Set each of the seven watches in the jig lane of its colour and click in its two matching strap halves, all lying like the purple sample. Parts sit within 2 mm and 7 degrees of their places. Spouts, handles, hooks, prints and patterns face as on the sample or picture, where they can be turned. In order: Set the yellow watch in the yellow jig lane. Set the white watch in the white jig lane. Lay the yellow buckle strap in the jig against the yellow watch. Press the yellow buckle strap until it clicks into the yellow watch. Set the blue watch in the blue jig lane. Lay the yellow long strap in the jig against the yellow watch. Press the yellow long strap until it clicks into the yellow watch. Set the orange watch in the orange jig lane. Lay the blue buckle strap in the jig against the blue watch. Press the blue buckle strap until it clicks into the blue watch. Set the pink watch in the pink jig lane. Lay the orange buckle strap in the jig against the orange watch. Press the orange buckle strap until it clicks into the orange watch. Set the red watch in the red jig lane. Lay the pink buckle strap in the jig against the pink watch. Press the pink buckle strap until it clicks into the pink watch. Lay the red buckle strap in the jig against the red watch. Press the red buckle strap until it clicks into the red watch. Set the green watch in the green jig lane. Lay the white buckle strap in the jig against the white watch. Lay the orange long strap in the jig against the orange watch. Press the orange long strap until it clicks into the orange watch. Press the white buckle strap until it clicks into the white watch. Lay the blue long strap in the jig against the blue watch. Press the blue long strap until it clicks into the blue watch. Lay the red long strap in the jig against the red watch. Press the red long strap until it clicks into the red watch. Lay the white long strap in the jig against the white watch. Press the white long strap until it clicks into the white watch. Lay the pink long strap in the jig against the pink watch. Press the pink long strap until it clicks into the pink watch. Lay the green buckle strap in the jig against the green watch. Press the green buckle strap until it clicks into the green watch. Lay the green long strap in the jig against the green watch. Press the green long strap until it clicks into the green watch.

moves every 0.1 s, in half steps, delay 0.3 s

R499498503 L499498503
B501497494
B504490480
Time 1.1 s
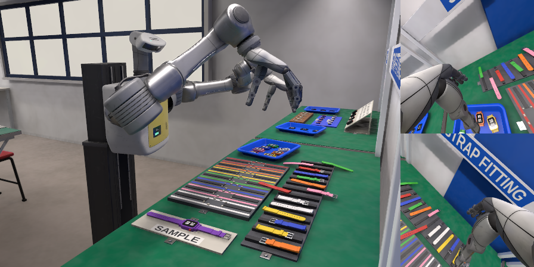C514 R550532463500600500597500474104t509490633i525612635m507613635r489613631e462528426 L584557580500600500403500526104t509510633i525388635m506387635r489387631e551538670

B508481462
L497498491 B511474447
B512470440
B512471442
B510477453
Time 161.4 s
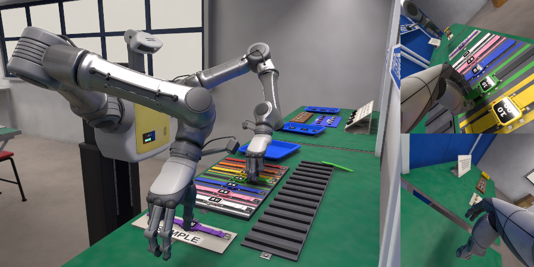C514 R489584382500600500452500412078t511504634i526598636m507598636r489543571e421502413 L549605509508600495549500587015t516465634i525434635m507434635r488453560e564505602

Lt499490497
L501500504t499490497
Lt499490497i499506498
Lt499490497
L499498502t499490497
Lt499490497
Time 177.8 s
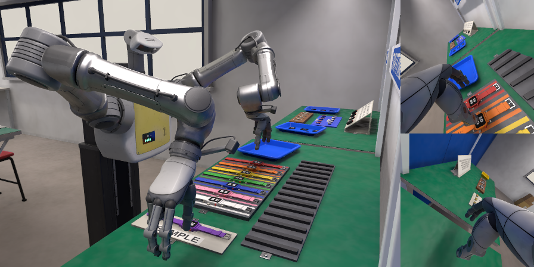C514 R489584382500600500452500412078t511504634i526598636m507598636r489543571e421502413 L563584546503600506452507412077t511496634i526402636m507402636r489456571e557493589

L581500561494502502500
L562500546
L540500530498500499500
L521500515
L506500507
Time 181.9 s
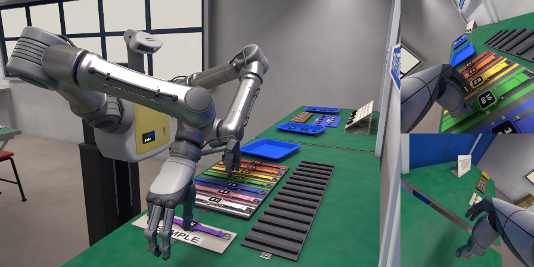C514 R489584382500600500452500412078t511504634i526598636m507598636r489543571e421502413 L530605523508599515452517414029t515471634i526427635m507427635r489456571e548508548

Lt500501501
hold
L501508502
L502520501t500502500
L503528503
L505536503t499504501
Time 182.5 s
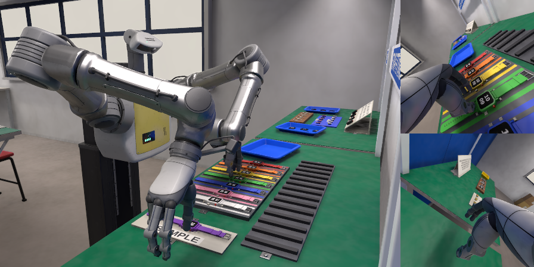C514 R489584382500600500452500412078t511504634i526598636m507598636r489543571e421502413 L531605522508599515452517414028t515471634i526427635m507427635r489456571e548508548

L507534504t499506502
Lt498508503
L509518508t498510503
L507502508t498512504
L504492507t498512503
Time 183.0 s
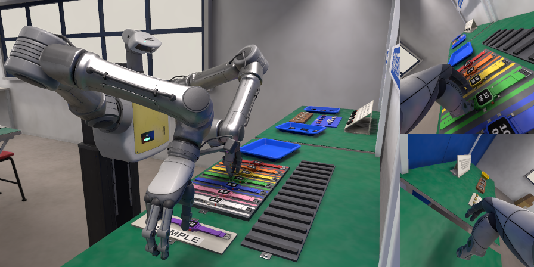C514 R488584382500600500452500412078t511504634i526598636m507598636r489543571e421502413 L530606522508599513452515414023t516466632i526427635m507427635r489456571e548509548

L502482506504498499500t498513502i500498500m500497500
L502470506504490499500t498514501i500494500m500494500
L507458508502478499500t499507499i500491500m500491500
L521442515498460501500t499504499i500489500m500490500
L535430521496442501500t499504498i500489500m500489500
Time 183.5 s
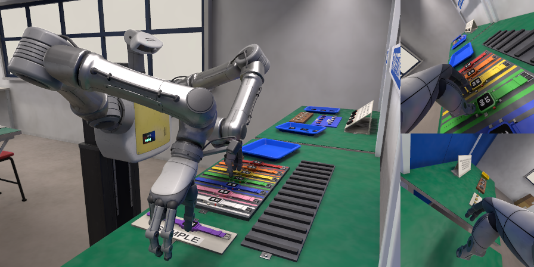C514 R490585382500600500452500412078t511504634i526598636m507598636r489543571e421502413 L532604523508599514452516414035t514478635i526426635m507426635r489456571e549507549

L547430525496422499500t499507499i500489500m500489500e528478573
L553442530496408499500t499509499i500489500m500489500e532490580
L555464531496402499500t499508500i500492500m500492500e538506585
L556484533494400500500e540518586
L556496533495400497500e537522589
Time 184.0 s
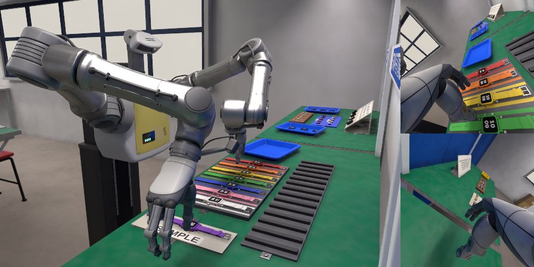C514 R489584382500600500452500412078t511504634i526598636m507598636r489543571e421502413 L538589526502599515491515402061t512488634i526410635m507410635r489456571e553501562

L556500533495400497500e532520593
L556500533495402497500e524516595
L555500531496402495500
L553500532498402494500
L553500532498402494500
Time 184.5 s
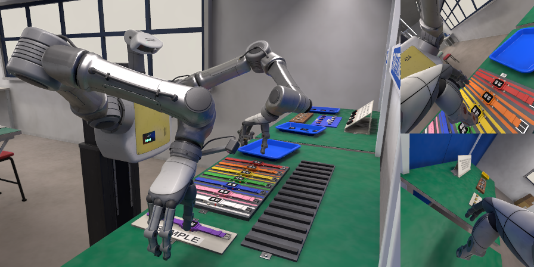C514 R489584382500600500452500412078t511504634i526598636m507598636r489543571e421502413 L552584533493599507572510431077t511496634i526402636m507403635r489456571e562503585

L553498532498402494500
L552498533498400494500e489512610
L551498531500402494500e482510606
L551500531500404494500
L545498526503416495500e475504578
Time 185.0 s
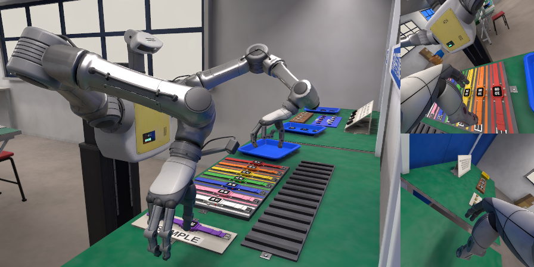C514 R489584382500600500452500412078t511504634i526598636m507598636r489543571e421502413 L567584540495600500599505512077t511496634i526402636m507403635r489456571e564505613

L536498523501428496500e479508563
L525498513501450496500e485506542
L515500508501470498500
L506500505499486498500
hold
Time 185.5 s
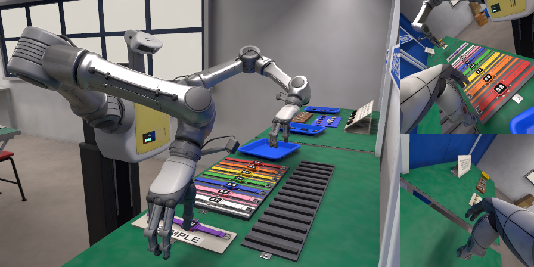C514 R489584383500600500452500412078t511504634i526598636m507598636r489543571e421502413 L579584547499600500560501580077t511496634i526402636m507403635r489456571e558507636

hold
L498498501
hold
hold
hold
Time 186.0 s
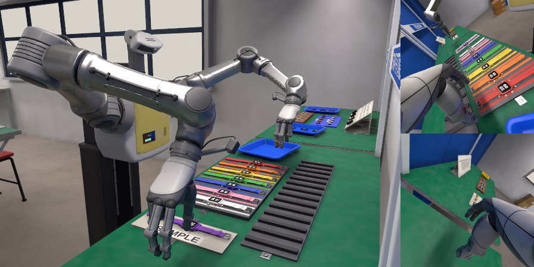C514 R489584383500600500452500412078t511504634i526598636m507598636r489543571e421502413 L581584548500600500548500588077t511496634i526402636m507403635r489456571e556507640

hold
hold
hold
hold
hold
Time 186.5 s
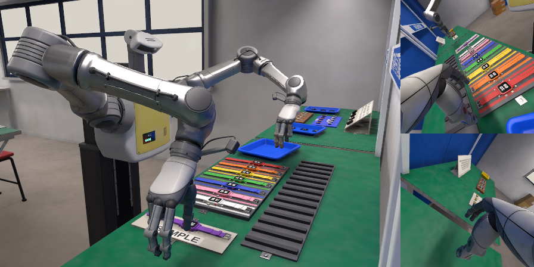C514 R489584383500600500452500412078t511504634i526598636m507598636r489543571e421502413 L582584548500600500548500588077t511496634i526402636m507403635r489456571e556507639

hold
hold
hold
hold
hold
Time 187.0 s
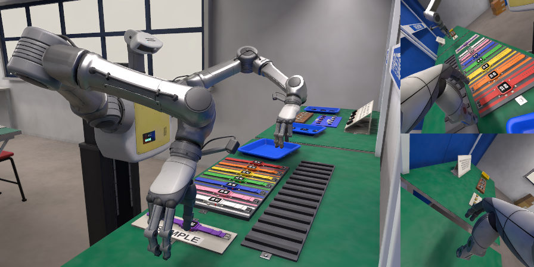C514 R489584383500600500452500412078t511504634i526598636m507598636r489543571e421502413 L582584548500600500548500588077t511496634i526402636m507403635r489456571e556507639

done
